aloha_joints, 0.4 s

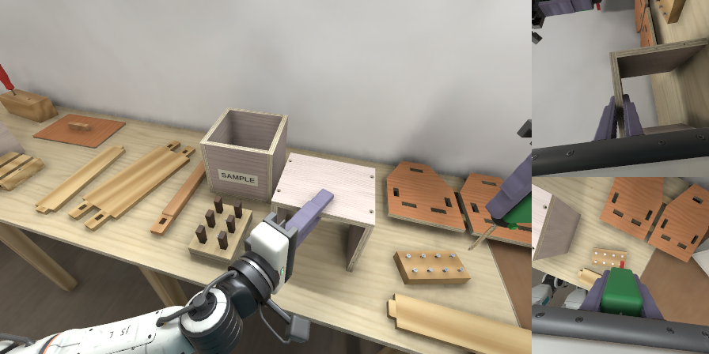R joints 139 71 -126 110 106 -94 36, 399 -371 205, 4 0 -100, 0 -100 0, 42. L joints 30 25 -73 121 -37 -43 -20, 455 -103 156, 76 -65 0, 0 0 -100, 12. Torso joints 373. Base. Head 0 43. Camera 152 0 498, 73 0 -68, 0 -100 0
[0.531, 0.436, -1.275, 2.119, -0.647, -0.742, -0.357, 0.09, 2.423, 1.234, -2.191, 1.927, 1.852, -1.640, 0.623, 0.33, 0.373, 0.000, 0.000, 0.000, 0.001, 0.751]

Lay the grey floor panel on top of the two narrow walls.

[0.526, 0.438, -1.280, 2.111, -0.646, -0.743, -0.355, 0.00, 2.310, 1.285, -2.161, 1.949, 1.793, -1.613, 0.611, 0.25, 0.374, 0.000, 0.000, 0.000, 0.003, 0.751]
